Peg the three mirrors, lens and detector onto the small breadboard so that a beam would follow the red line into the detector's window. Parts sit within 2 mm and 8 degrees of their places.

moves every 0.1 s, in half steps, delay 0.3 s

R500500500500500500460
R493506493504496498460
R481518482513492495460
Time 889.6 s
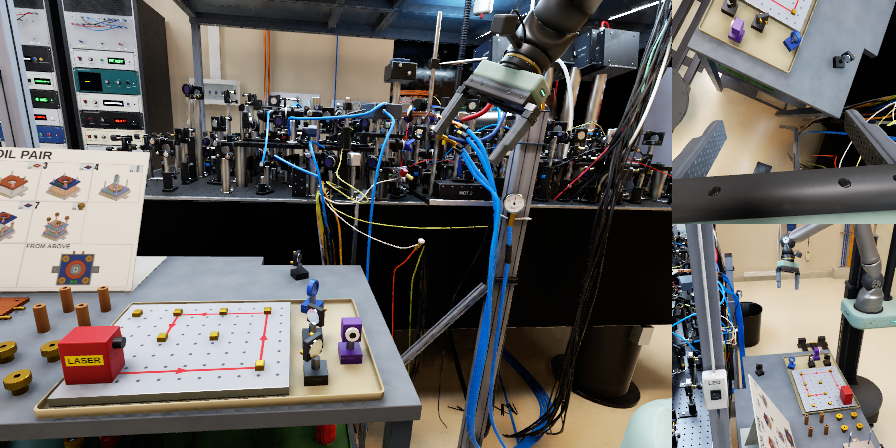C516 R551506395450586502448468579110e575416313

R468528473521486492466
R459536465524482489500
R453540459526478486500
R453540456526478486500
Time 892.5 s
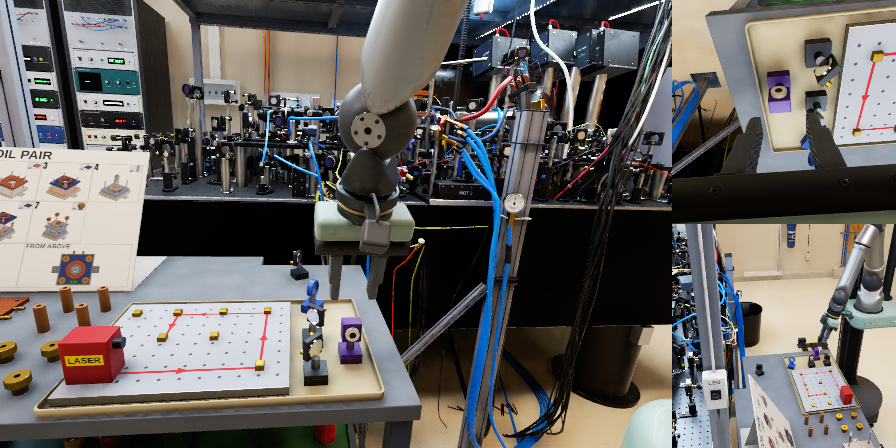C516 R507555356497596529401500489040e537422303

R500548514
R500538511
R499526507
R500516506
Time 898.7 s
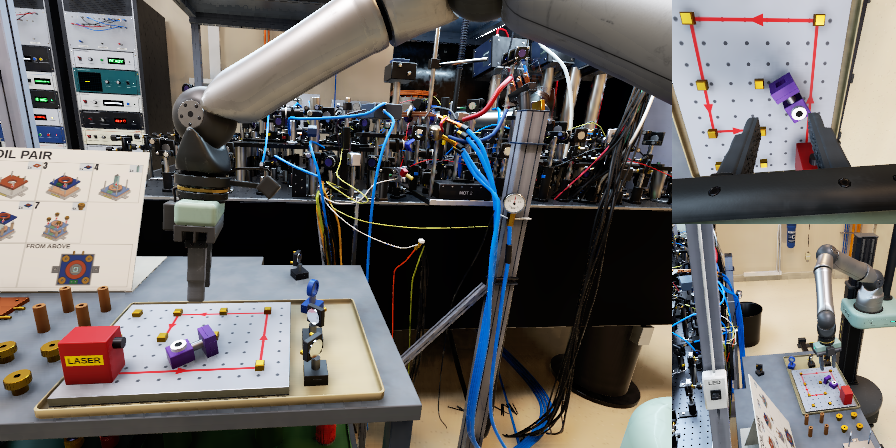C516 R454558358495599490518491402043e536458352

R497500494507536490500
R496502496508536491500e478496479
R496502496510536493500
R497502497510536493500
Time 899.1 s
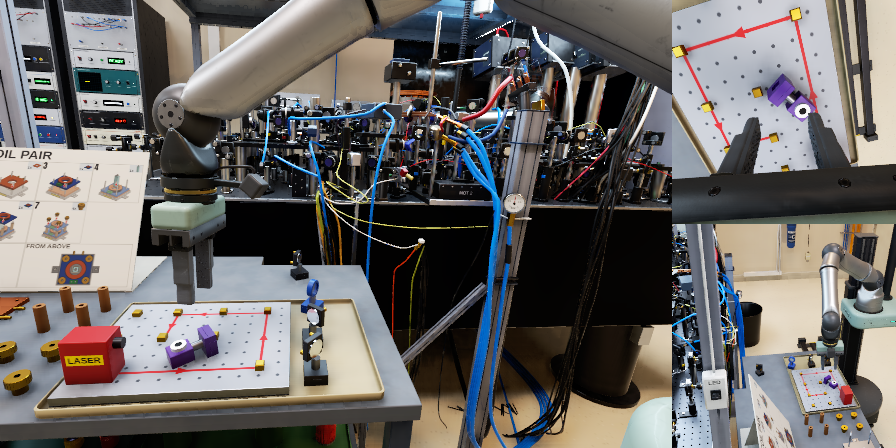C516 R453558357501600495489495401043e530455347

R496502496510536493500
R497502494508536494500
R497500494508536494500
R497500497511534494500
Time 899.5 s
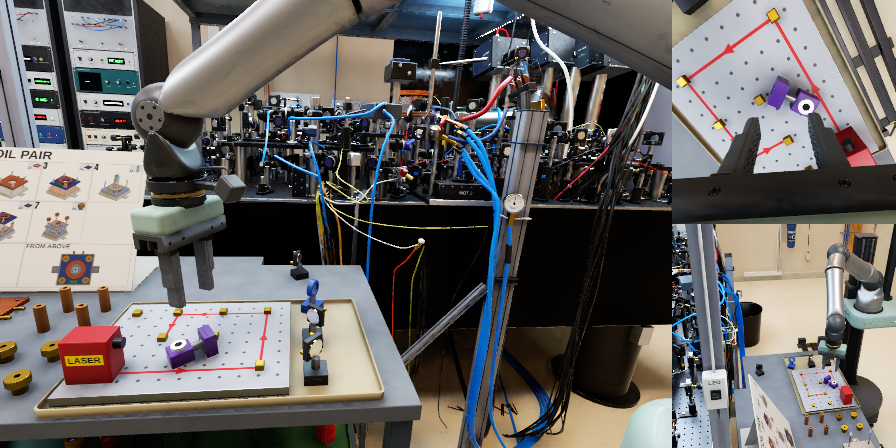C516 R452559357506600500462503408043e525454342

R496502496511534494500
R497502494513536495500e480502481
R497500494513536495500
R498500496513536495500
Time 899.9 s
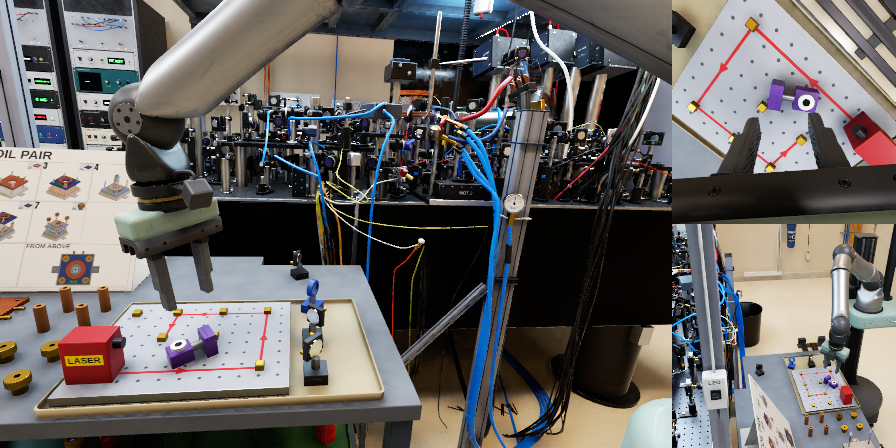C516 R452559356512599505438511422043e520453337

R496502496514536497500
R496502496514536497500
R497500497514534497500
R497500497516534498500
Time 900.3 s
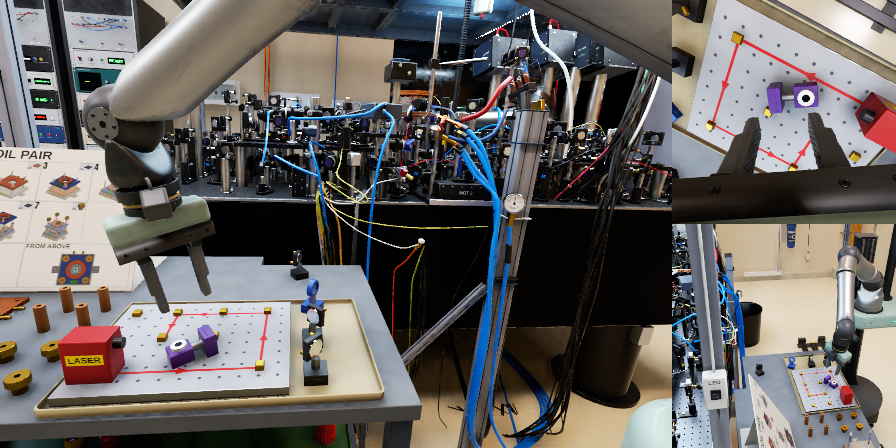C516 R451559355518598510420520444043e515454332

R497500494516534498500
R497502494516534498500
R496502496517534499500
R496500496518534501500e484506485
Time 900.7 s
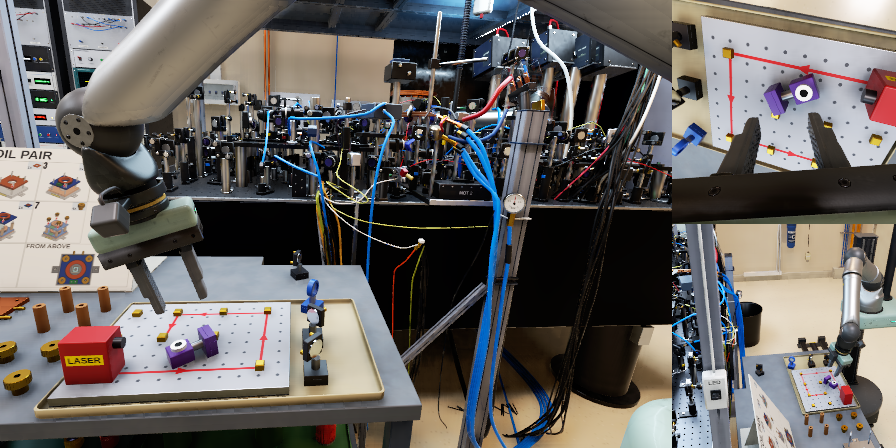C516 R450559354523596516408527470043e510454327

R497500494517534502500
R498502496516534501500
R497502494518534501500
R496500496518532501500
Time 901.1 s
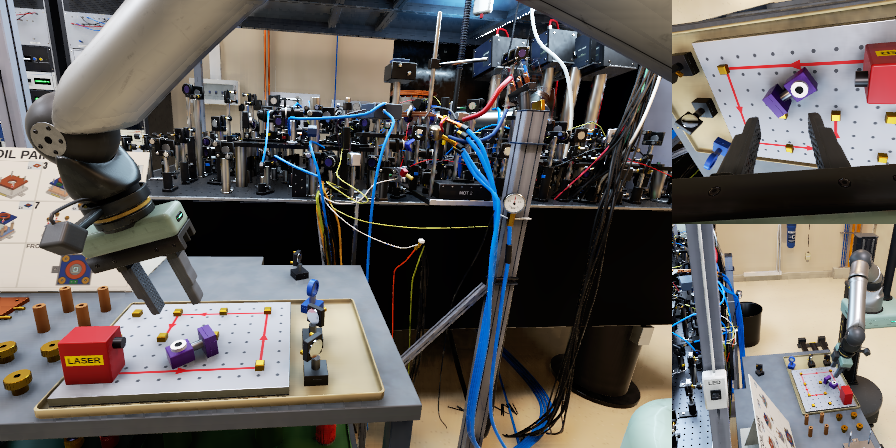C516 R449559353529593521404530499043e506456322

R496498496520532502500
R496500496520532502500
R497502494520532502500
R497502497521532504500
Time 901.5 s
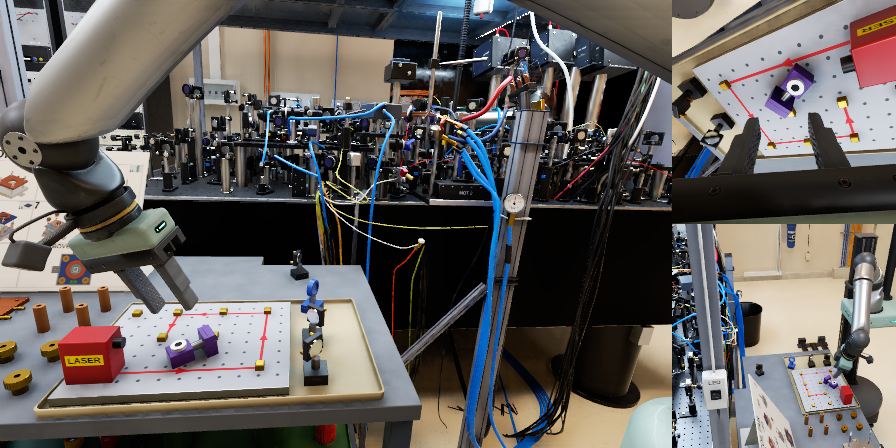C516 R449560352534591525408527528043e502457317

R496500496521532504500
R496500496521530504500
R497500494520528505500
R498500496520528505500
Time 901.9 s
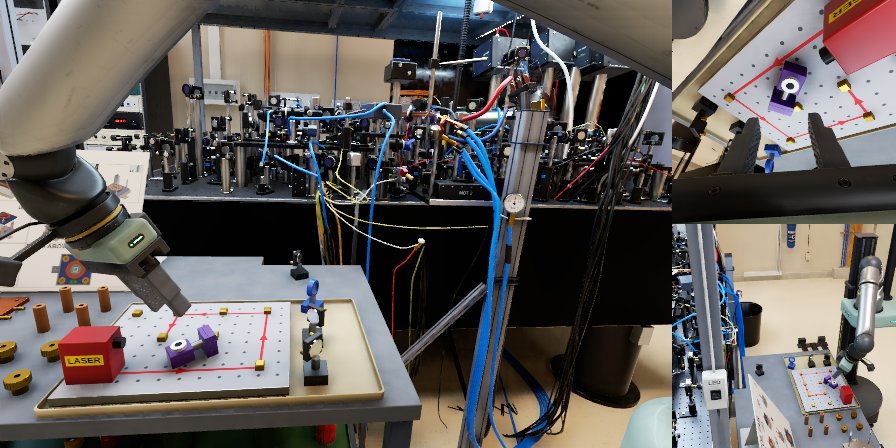C516 R448560351539587530418518554043e498460312

R497500497516522504500
R497502497511516502500
R499500499507508501500
R500500500503502500500
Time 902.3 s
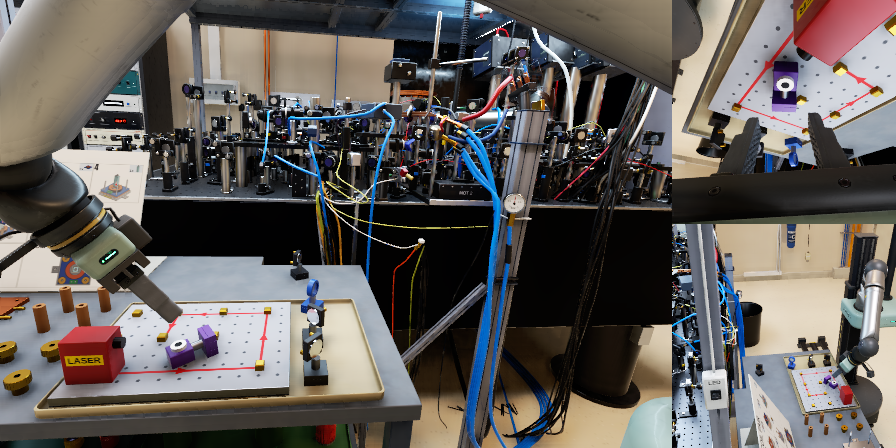C516 R447560350543584533430507571043e495463307

hold
hold
R507518507
R519536515e501510517
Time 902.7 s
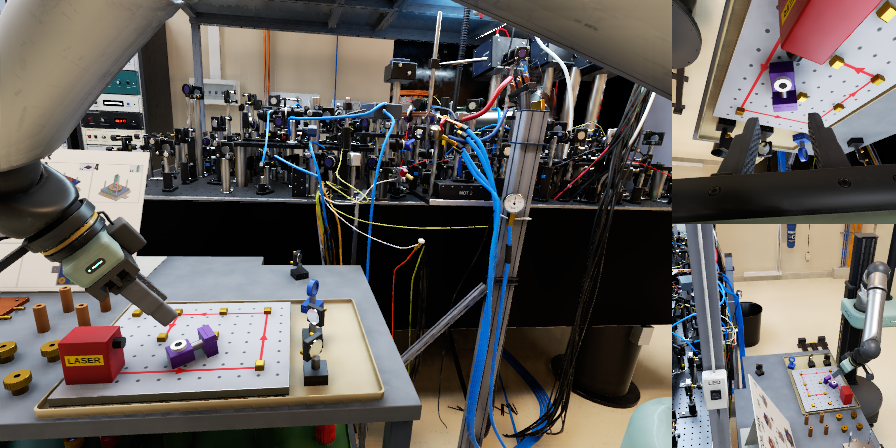C516 R447560350545582535438500579043e494464306

R526548522
R528550523
R525548520
R523542516
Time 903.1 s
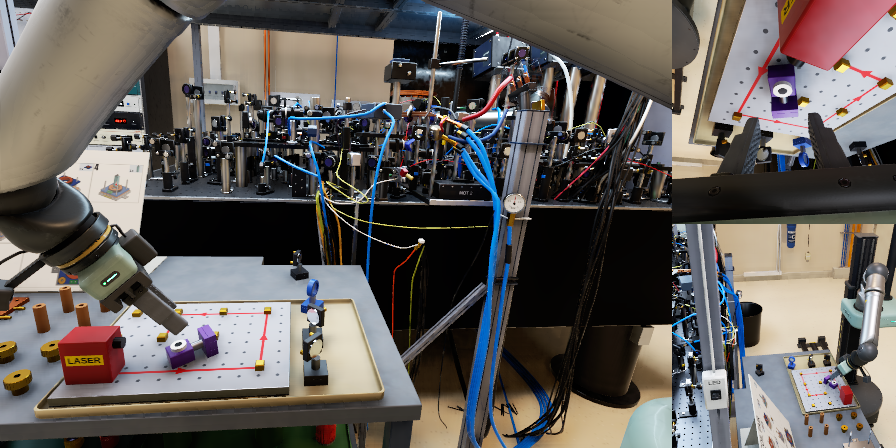C516 R449565352545582535438500578043e493465307

R516528512
R510516510
R504508504
hold
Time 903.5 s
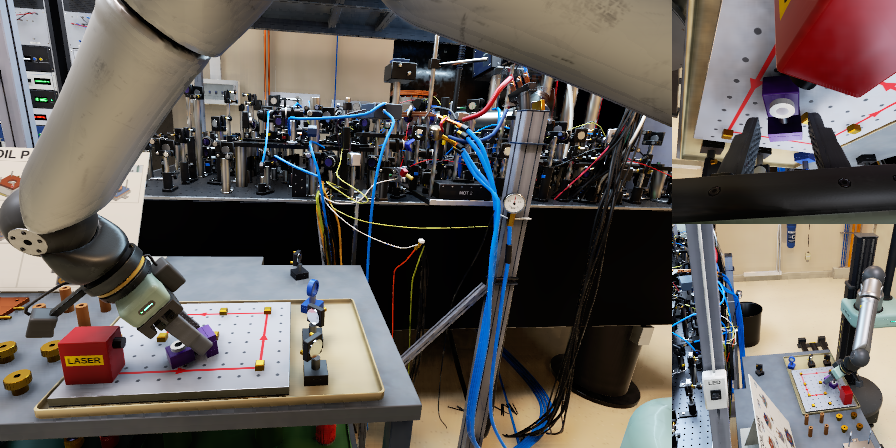C516 R455575356545582535438501578043e493469310

hold
R500500500500500500460
R500500500500500500460
R500500500500500500468
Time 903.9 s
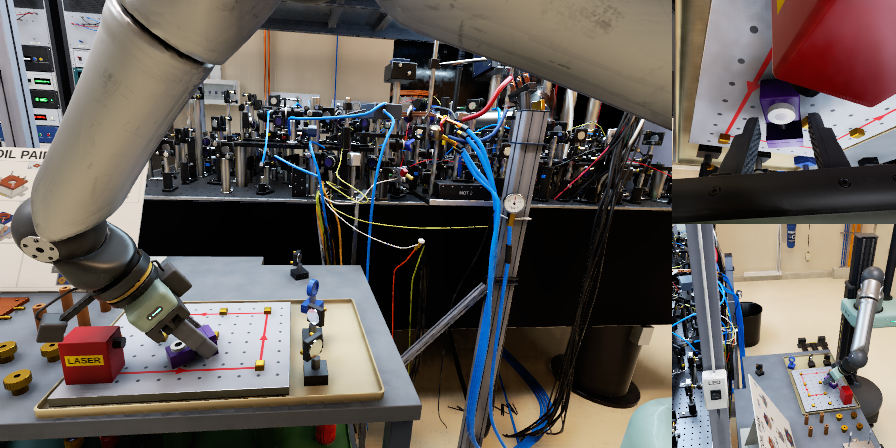C516 R456577357545582535438500578043e493469311

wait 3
R500488500499500501500
R499478499496500504500
R497480497489500515500
R494488495481502523500
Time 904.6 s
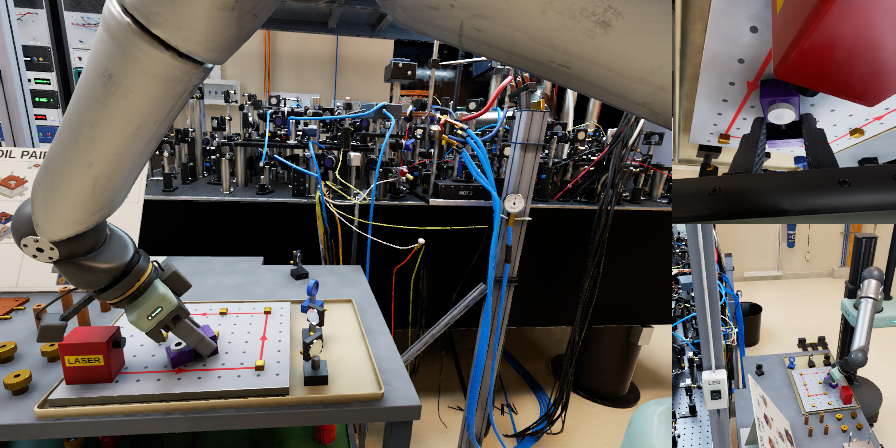C516 R456577357545582535438500578031e493469311

R493490493475502529500
R491492495476500532500e550458546
R493492493477500530500e551464548
R491490492475502529500
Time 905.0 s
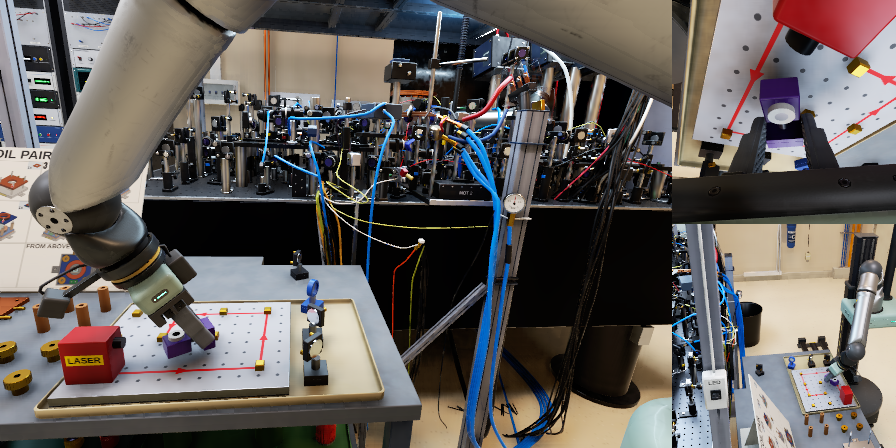C516 R455573356537589528438500579031e498462314

R488490489475502529500
R488490489477500530500
R487492488477500530500
R487494488474502531500
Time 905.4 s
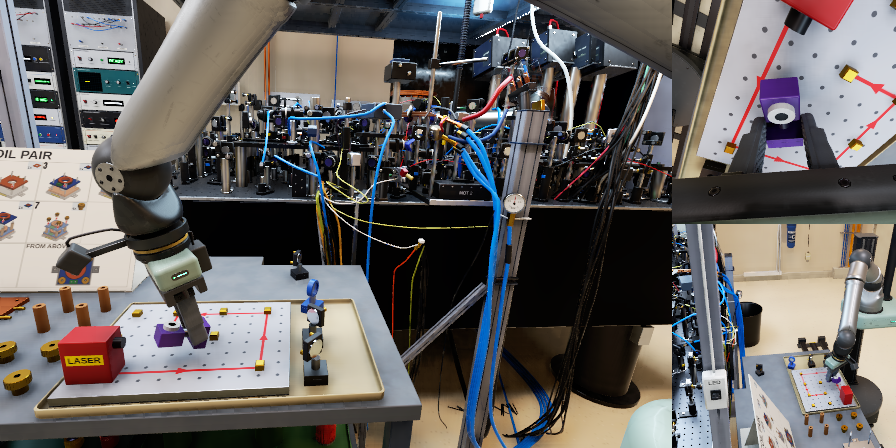C516 R453571354515598511439500579031e508454323

R485498486474502531500
R485498486477500530500
R487498485477500530500
R488500486475500529500
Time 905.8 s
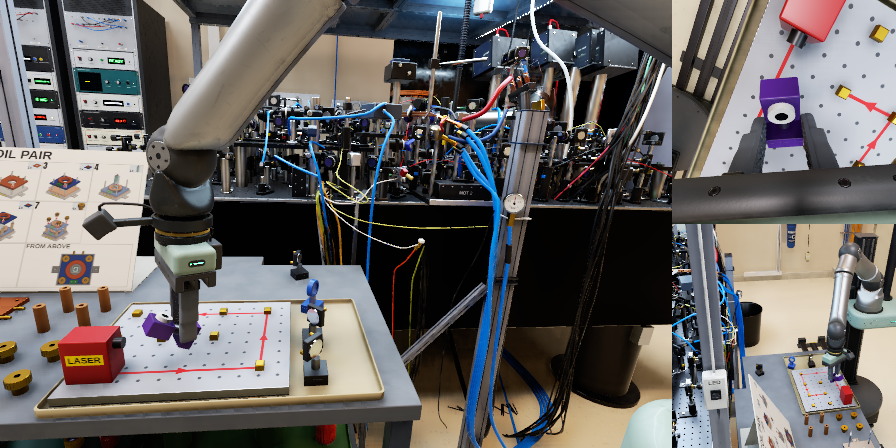C516 R450569352492599493439500579031e519451333

R488504486474500531500e563546576
R487506488476502532500e568556577
R490504490477502530500e568566574
R491504492477500530500e569578570
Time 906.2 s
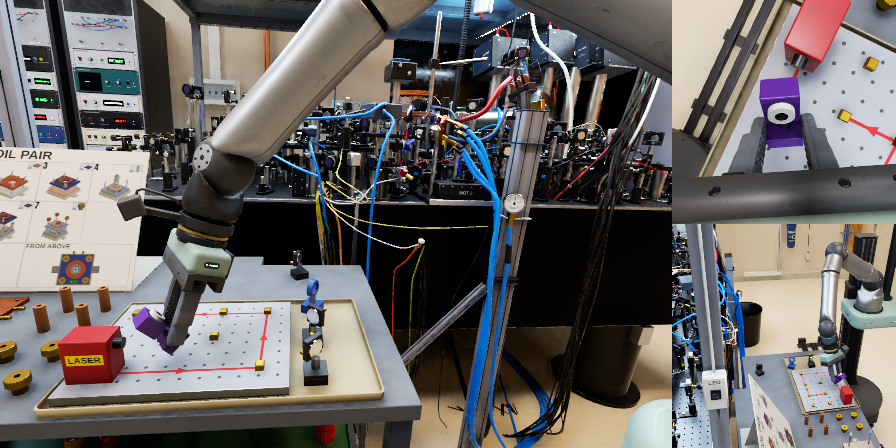C516 R447569349470592477439500579031e531455346

R493506493476500532500
R493506493476500532500
R494504495477500530500
R496504496478502529500
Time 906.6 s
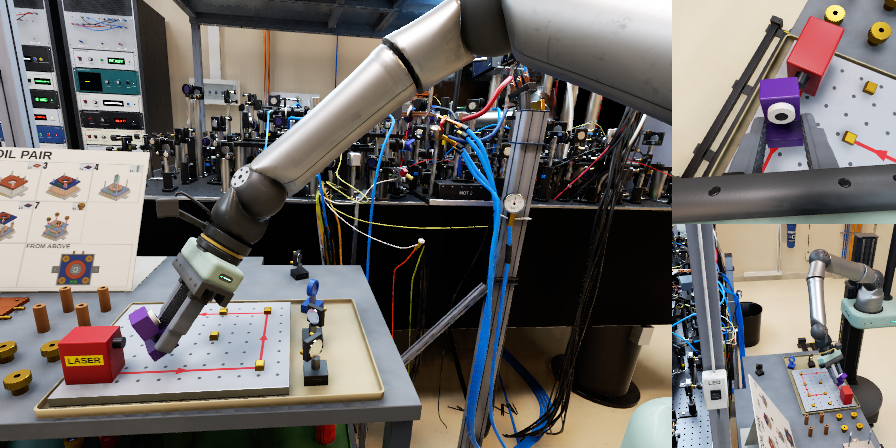C516 R445570346449577462440500580031e545468362

R497508497482502522500
R499512499491500513500
hold
R500502500
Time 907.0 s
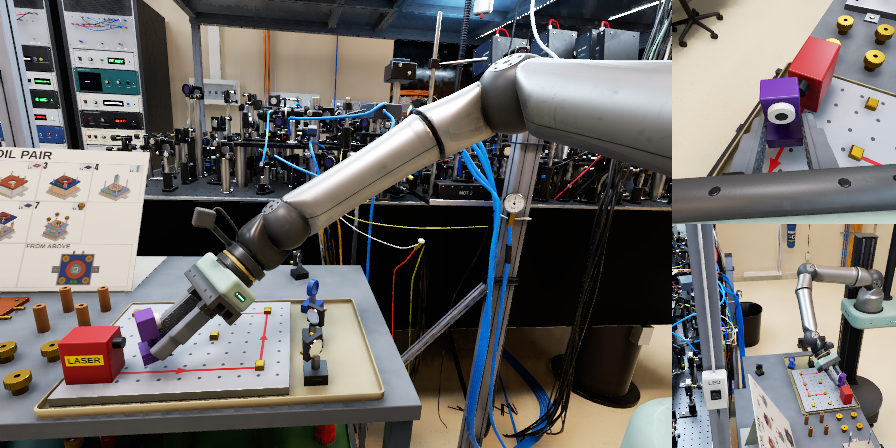C516 R443571345433556451440500580031e559490372

hold
hold
R501508501
R501516501
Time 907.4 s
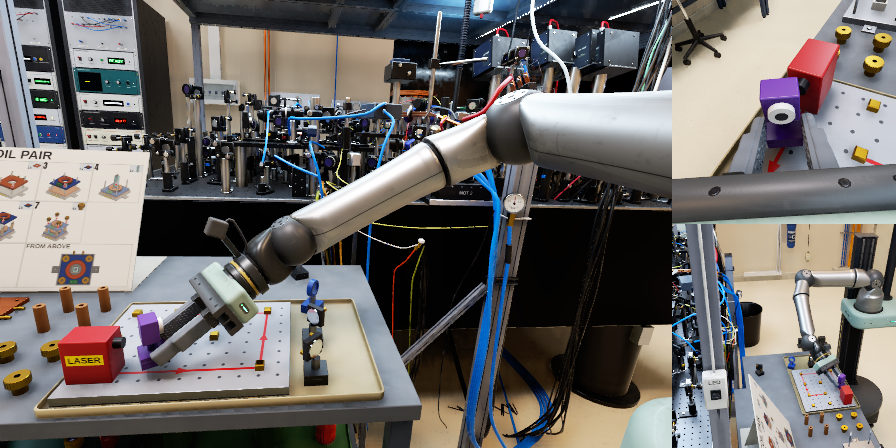C516 R443572345430550449441500580031e562498374

R500516500
R500512500
R501510501
R501510501
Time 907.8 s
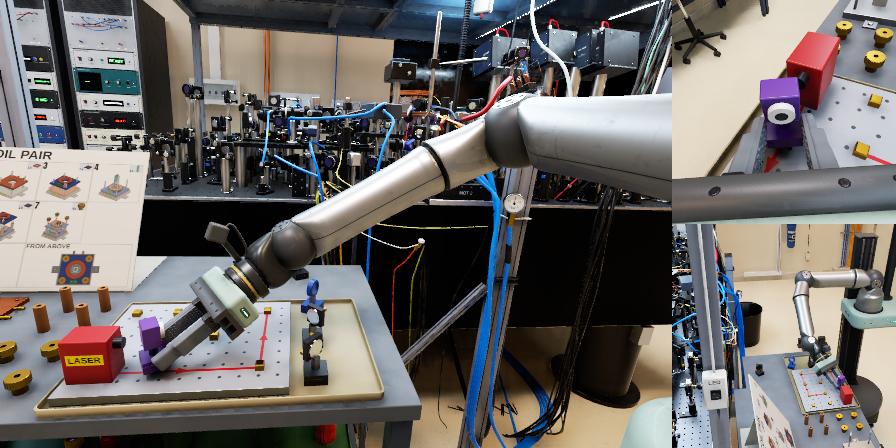C516 R443575345430550449440500580031e562499374

R500510500
R500510500
R500506500
hold
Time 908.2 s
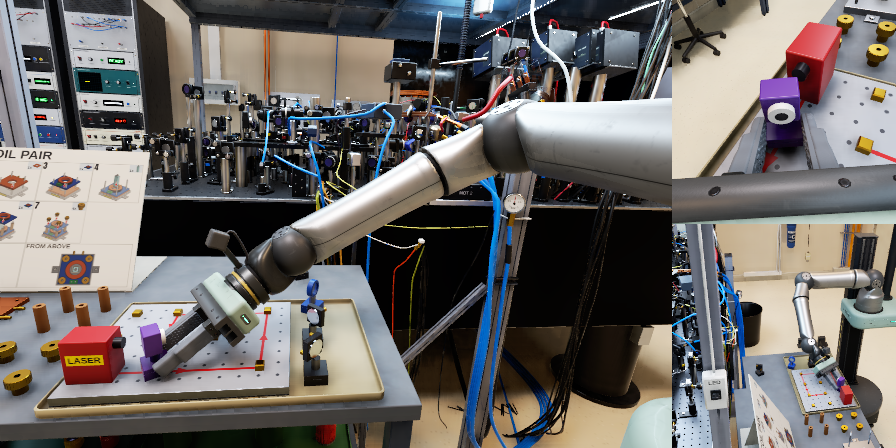C516 R443577345430550449440500580031e562501374

hold
R500504500500500500515
R500502500500500500510
R499498501
hold
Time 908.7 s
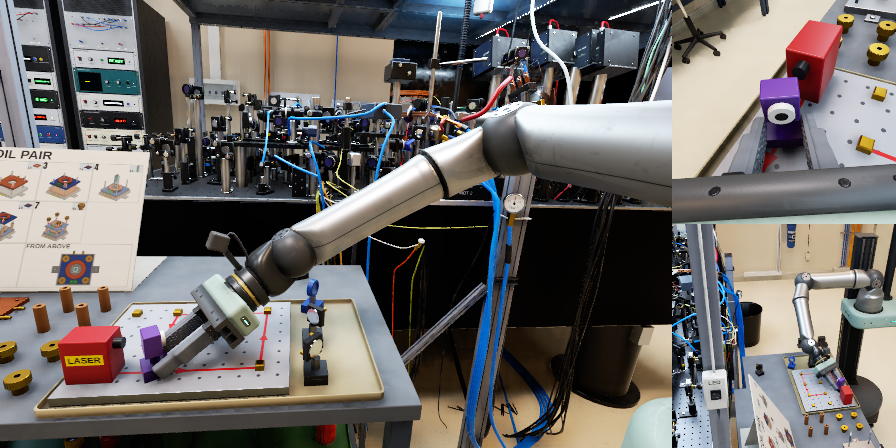C516 R443577345430550449440500580031e562502374

R500498500
hold
hold
hold
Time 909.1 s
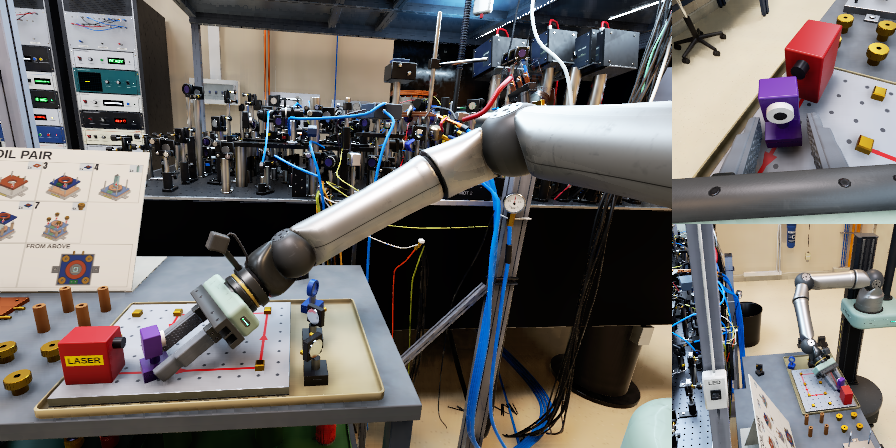C516 R443577346430550449440500580041e562502374

R513492509
R528480520
R541468530
R542464531501500499500e542470501
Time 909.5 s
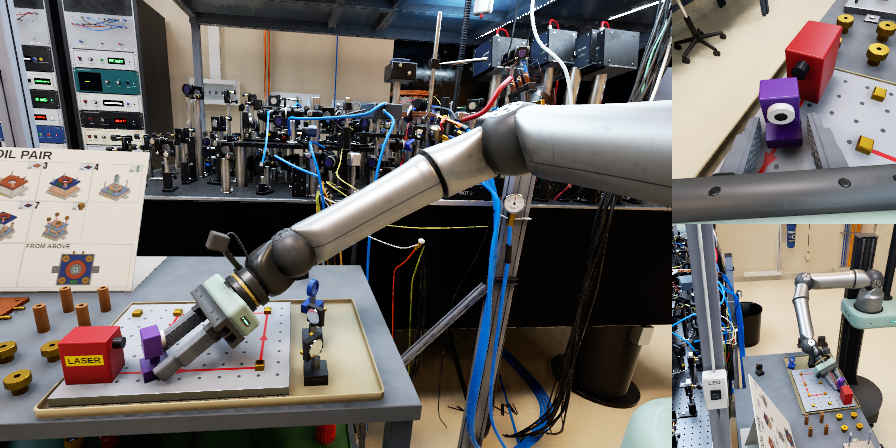C516 R443577346430550448440500580041e562502374

R530464523505500491500
R513468509512500484500
R500474497516498477500
R494478495520498472500
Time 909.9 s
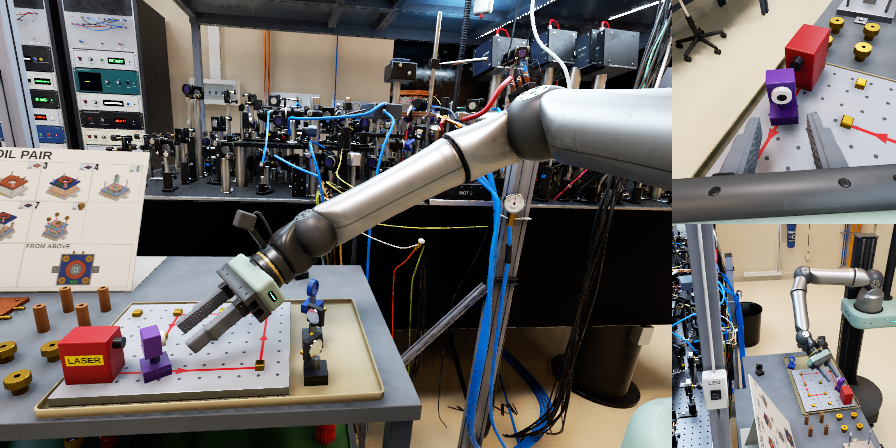C516 R452570352431551449441499581041e570496374

R488480492522500471500
R487480491522500471500
R485482489522500471500
R484484488522500471500
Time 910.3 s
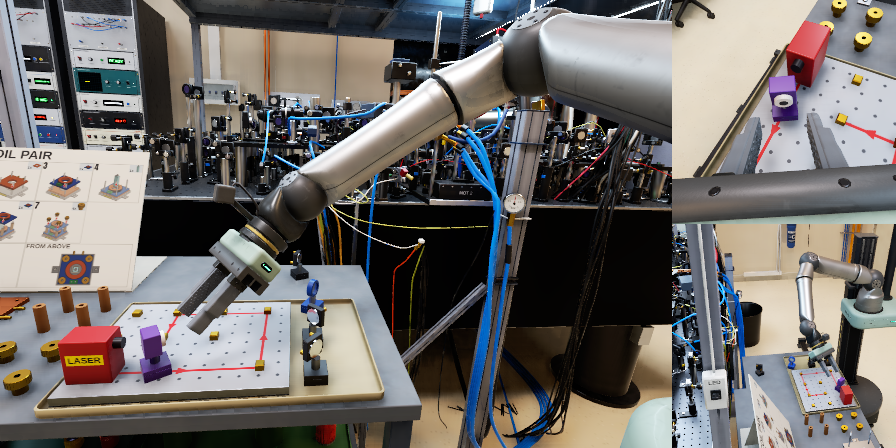C516 R452564352442569457440500580041e562475369

R484484488520500472500
R485484489520500472500
R487486491520500475500e441464437
R488488492515500481500e456478451
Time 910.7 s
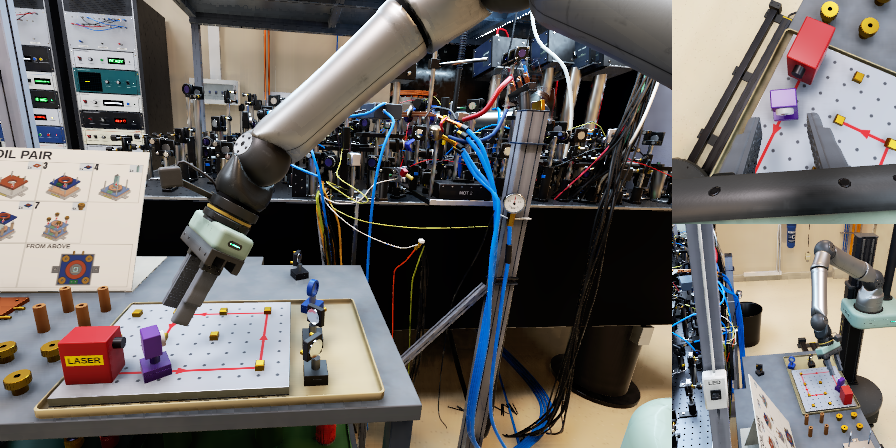C516 R449561349459586469440500580041e544456355

R494494497508502488500e475490471
hold
hold
hold
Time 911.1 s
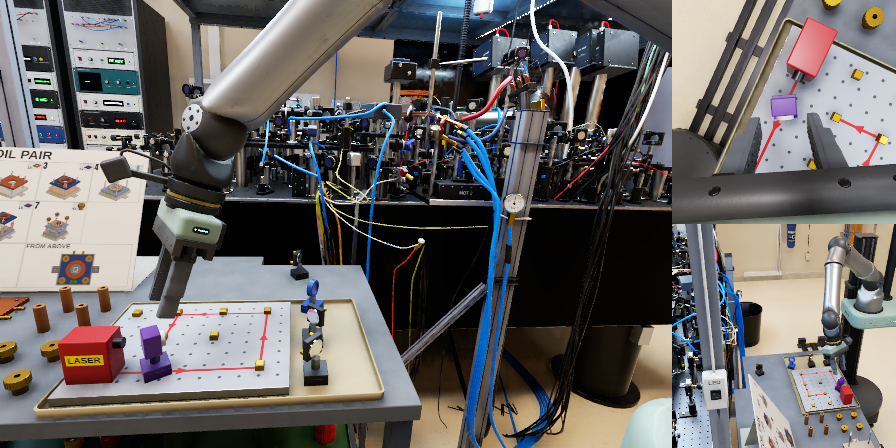C516 R446558347474595481440500580041e532448341

R496524496
R490546493500498500500
R484556491
R487552491
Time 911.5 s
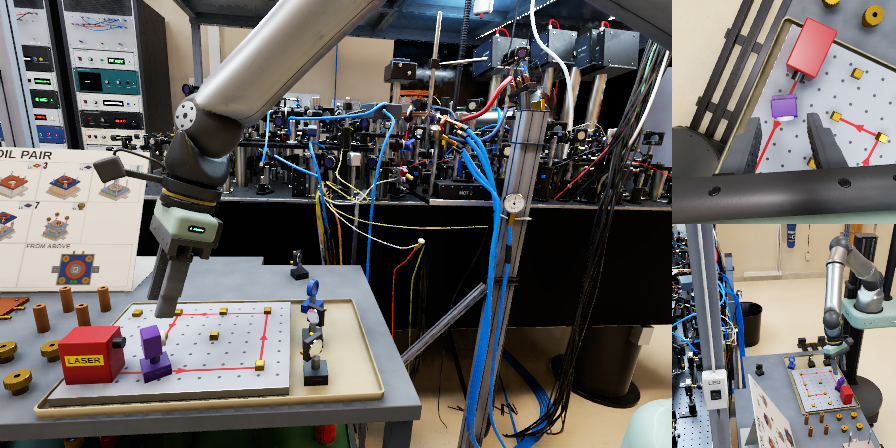C516 R446558347475595481441500581041e531447340

R490538490
R494524495
hold
hold
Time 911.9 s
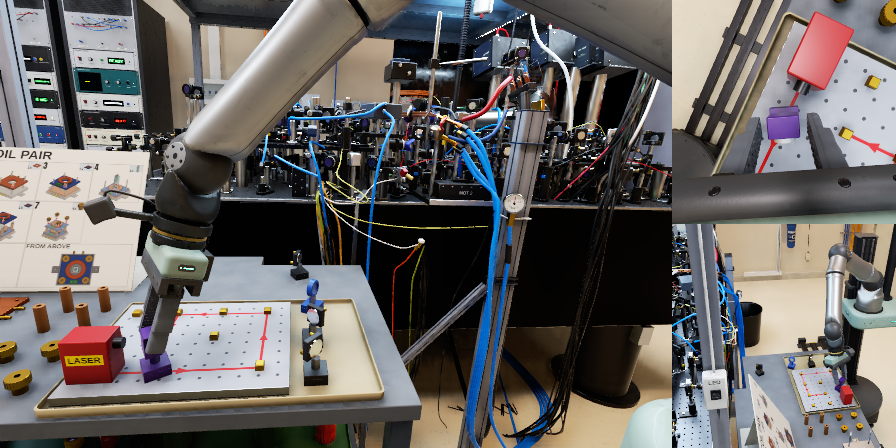C516 R443570345475595481440500580041e525454341

R500500500
R500500500500500500460
hold
hold
hold
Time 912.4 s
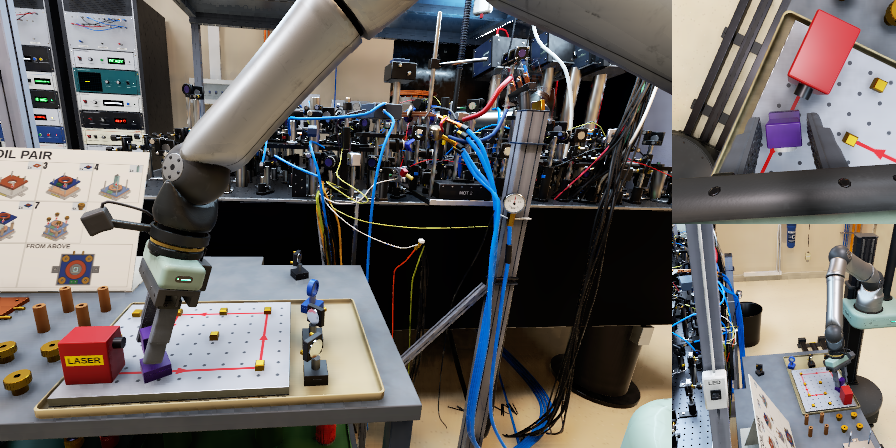C516 R442572345475595481440500580041e523456341

hold
hold
R500486500500498500500
R500472500500492500500
R499466501500480500500
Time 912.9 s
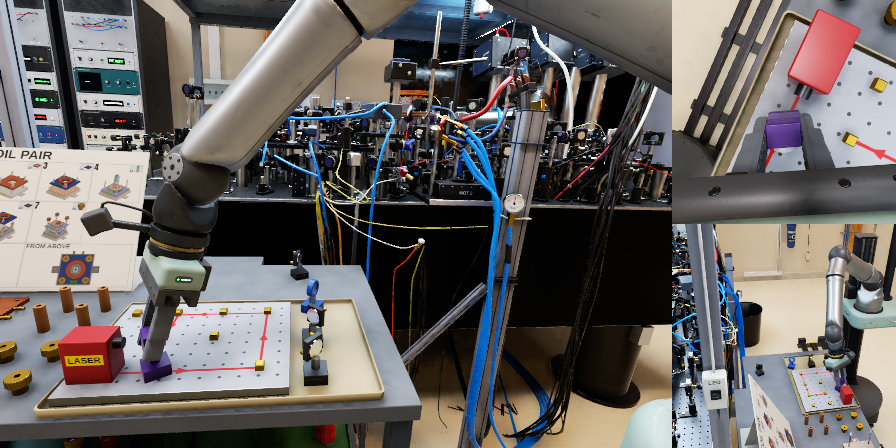C516 R442572345475595481440500580027e523456341

R499468504500470500500
R499470510500466500500e513512521
R496474516500464500500e509518522
R494482521500464500500
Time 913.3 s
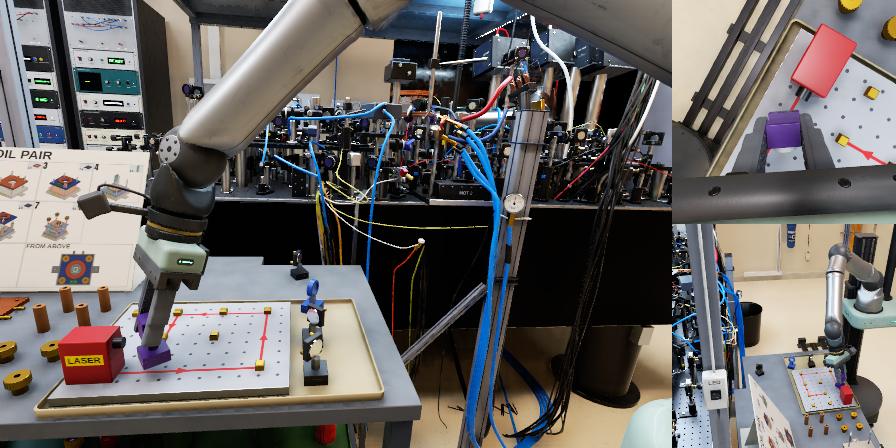C516 R442566345477595479432500573027e525454341

R492486523500464500500
R491492524500464500500
R490496529500464500500
R490500529500464500500
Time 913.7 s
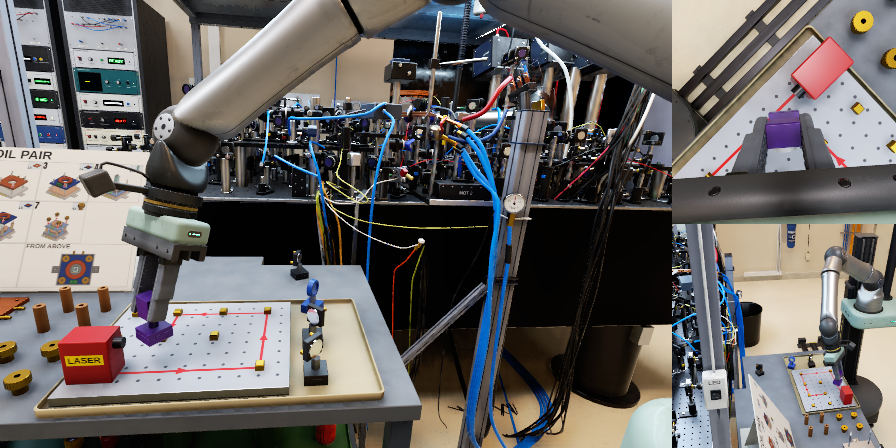C516 R441561349484595473414500552027e526457345

R491502527500464500500
R491506527500464500500
R491512527500464500500
R494518521500464500500
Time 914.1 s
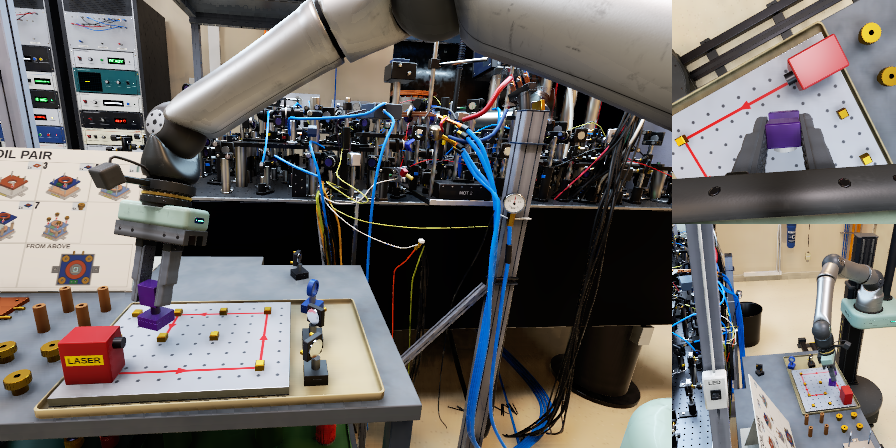C516 R439560355492595470403500526027e523465348

R496524516500466500500
R497524509500476500500
R499522504500486500500e492528503
hold
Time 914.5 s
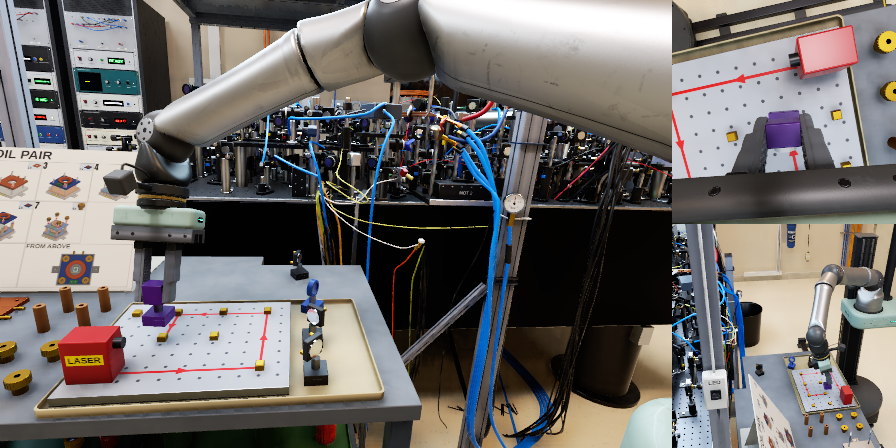C516 R438563360500595468400500498027e518475349

hold
R500500500
hold
hold
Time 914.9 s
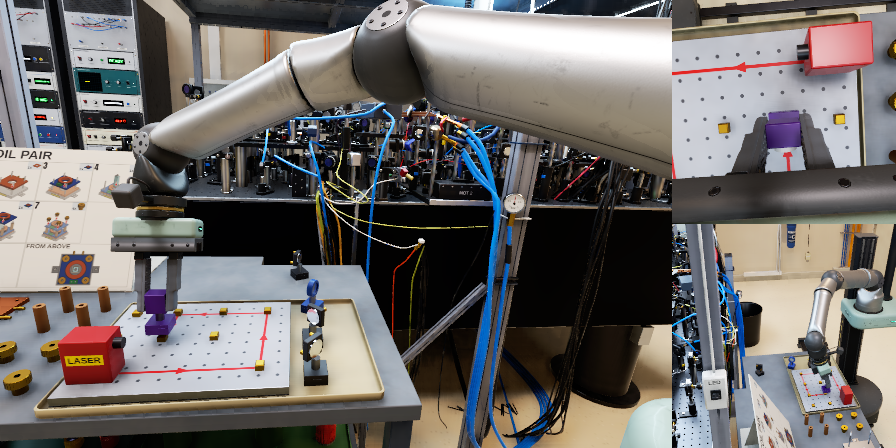C516 R437567361504595468401500488027e515481349

hold
R500504500503498500500
R500510500
R499512499503498500500
R500512500
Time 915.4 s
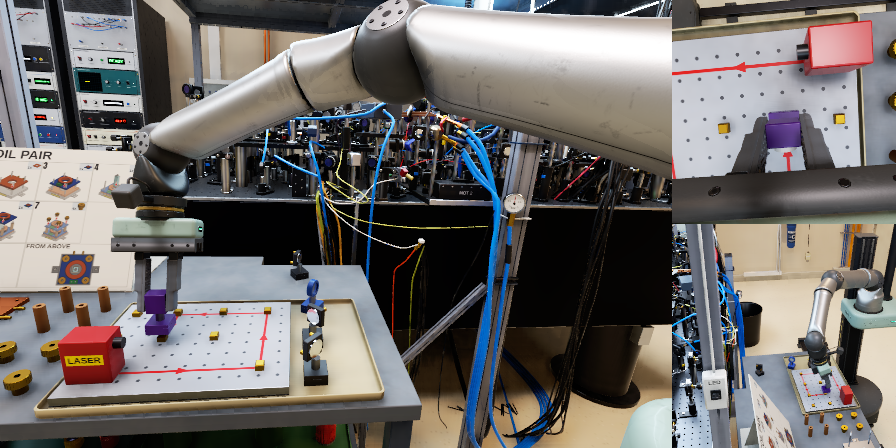C516 R437567361503595469401500489027e515481349

R501512499
R501512501
R500510500
R500508500
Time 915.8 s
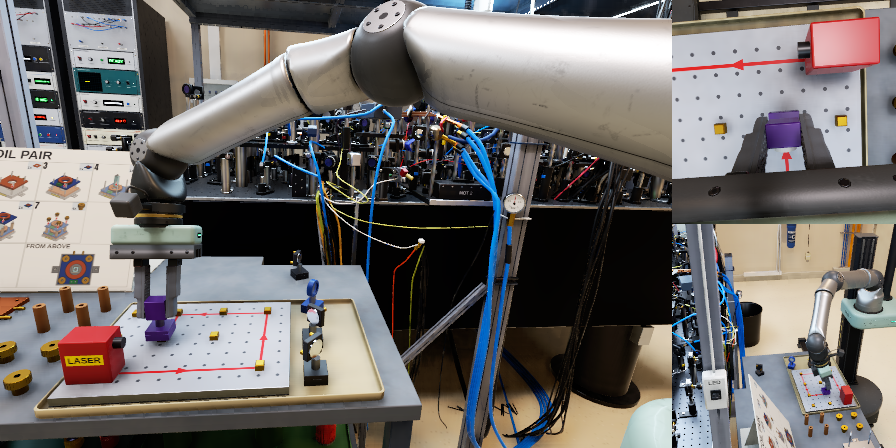C516 R437570361504595470401500487027e515482349

R500504500
hold
hold
R500500500500500500515
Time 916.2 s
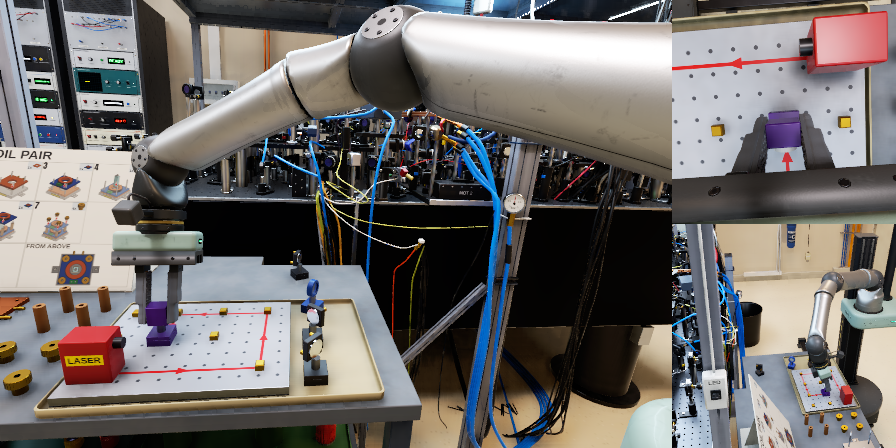C516 R437572361504595470401500487027e514483349

R500498500
hold
hold
hold
hold
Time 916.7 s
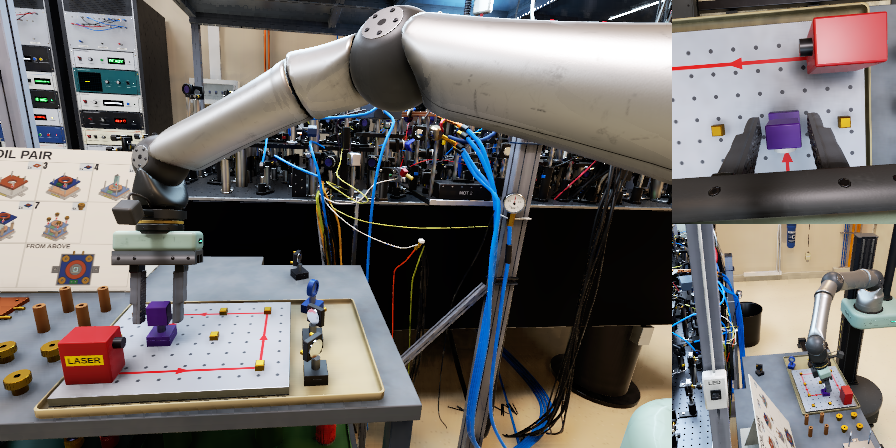C516 R437571361504595470401500487042e514483349

hold
R499480504
R500460508501498501500
R505452518506494508500
R511456529510488515500
R518464542516482521500
R526474549518478522500e557454521
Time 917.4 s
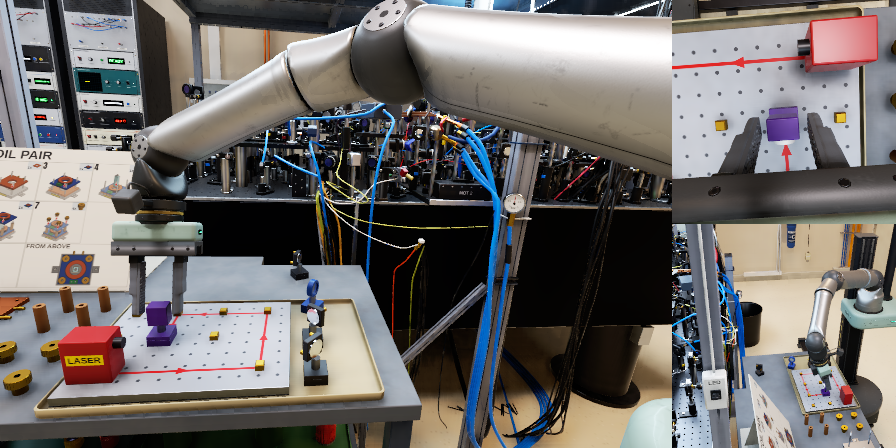C516 R437567362503596471401500487042e515480349

R530484553518478522500e560462523
R532490557519478521500e559468522
R534492557520476519500
R536496558520474519500
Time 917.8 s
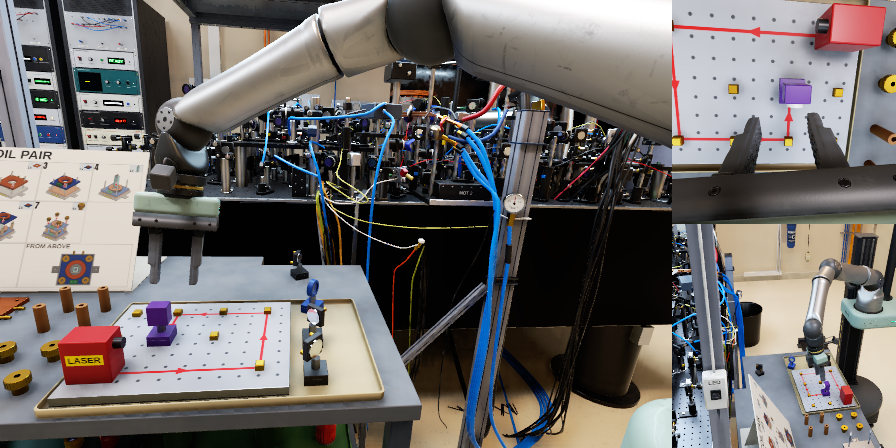C516 R441559370493598481404488473042e525470352

R539500561520474516500
R540502562522474515500
R542502564520474513500
R543504565520472511500
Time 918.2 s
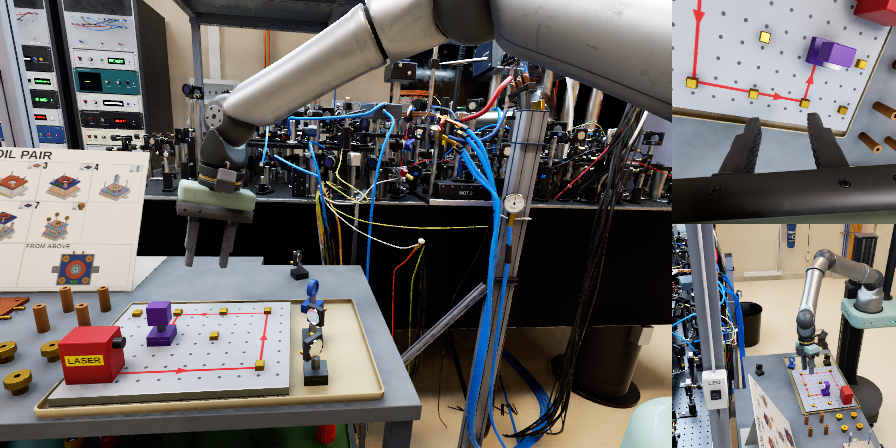C516 R449557383480598494414479454042e538463356

R546508568519472509500e556514525
R548508569520470508500e557522526
R549508571520468505500
R549508571519468504500
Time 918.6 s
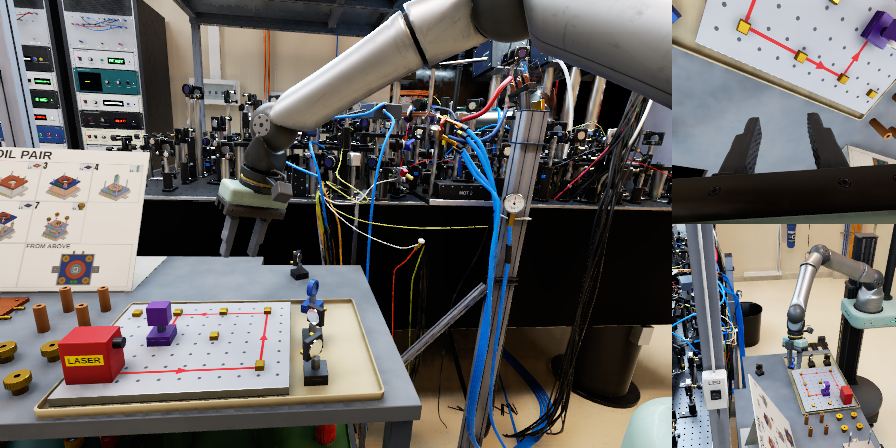C516 R458558397470595504428480433042e549462360

R552508573516468501500
R555508573516468498500
R553510569511468497500
R547508561510470495500
